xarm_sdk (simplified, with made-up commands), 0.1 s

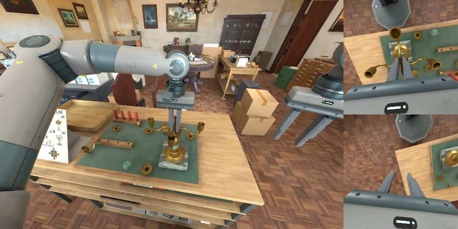R 417 -378 1148, 0 0 -100, 49 87 0, 46. L 500 5 1100, 0 1 -100, 11 99 1, 13. Base. Camera 142 1 1444, 80 3 -60, 4 -100 0
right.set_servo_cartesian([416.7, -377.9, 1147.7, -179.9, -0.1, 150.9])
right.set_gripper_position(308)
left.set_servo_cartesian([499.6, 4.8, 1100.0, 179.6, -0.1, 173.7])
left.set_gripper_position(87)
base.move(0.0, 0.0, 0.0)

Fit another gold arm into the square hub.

right.set_servo_cartesian([416.9, -377.9, 1147.6, -179.9, -0.1, 150.9])
left.set_servo_cartesian([499.3, 4.6, 1086.4, 179.6, -0.2, 173.7])
left.set_gripper_position(1)
base.move(0.0, 0.2, 0.0)
